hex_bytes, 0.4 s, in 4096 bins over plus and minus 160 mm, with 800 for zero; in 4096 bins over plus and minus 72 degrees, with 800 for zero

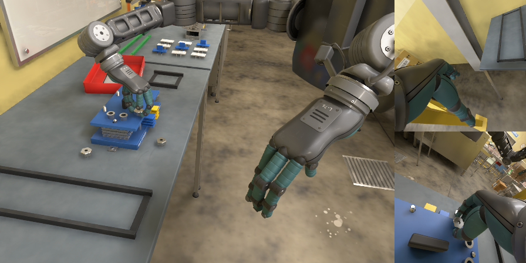R -148 445 756, 1 100 -1, 93 -1 -37, 25, tips 15 26 124, 24 67 126, 7 65 126, -10 40 66. L 146 304 324, 0 100 0, 85 0 53, 96, tips 15 12 123, 21 -106 124, 4 -106 125, -12 -107 122. Base. Camera 533, 3 56 83, 100 -5 0

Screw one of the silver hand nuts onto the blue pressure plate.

8057FE80E7FE80791FEC58148CB7C27F479C7E17F47AA7D08008007DE800800800800800800000800800800800800800800800800800800800800800800
